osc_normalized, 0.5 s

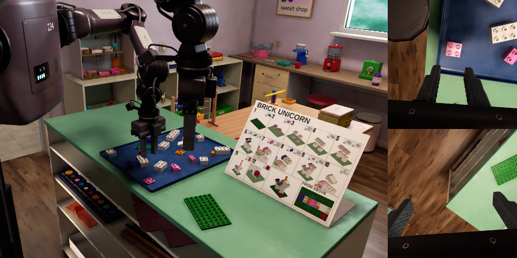R 488 -153 377, 0 0 -100, 0 100 0, 110. L 338 242 124, 0 0 -100, 65 76 0, 32. Base. Camera 509 -782 644, -2 92 -38, 100 4 5

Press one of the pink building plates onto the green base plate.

[0.000, 0.000, 0.000, 0.000, 0.000, 0.000, -1.00, -0.004, 0.019, -0.363, -0.002, -0.007, -0.075, 0.41, 0.000, 0.000, 0.000]
